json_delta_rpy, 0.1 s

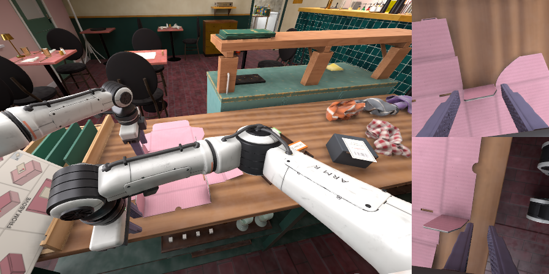R 345 136 56, 18 0 -98, -98 -1 -18, 26. L 626 140 61, 13 0 -99, 99 0 13, 74. Base. Head -12 42. Camera 152 -17 516, 73 -16 -67, -21 -98 0

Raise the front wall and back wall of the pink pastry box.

{"right": {"position": {"x": 4.5, "y": 0.1, "z": -5.1}}, "left": {"position": {"x": -2.6, "y": -0.5, "z": -4.4}}}
